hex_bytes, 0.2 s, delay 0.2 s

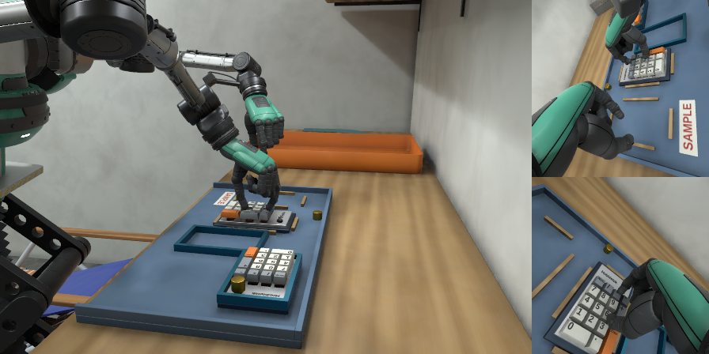R -18 290 853, 0 100 0, 99 0 -13, 20, tips 15 22 124, 15 71 124, 7 43 69, -10 40 62, -22 40 56. L -17 232 1041, 1 100 0, -39 0 92, 15, tips 15 -26 125, 15 -68 125, 7 -44 74, -10 -40 66, -22 -39 60. Base. Camera 347, 0 27 96, 100 1 0

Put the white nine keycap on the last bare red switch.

7F97B37BA8918087FFC9680681880A8097EA80E8008008008007FE80E800800800800800800800800800D81800800800800800800800800800800800800800800800800800800
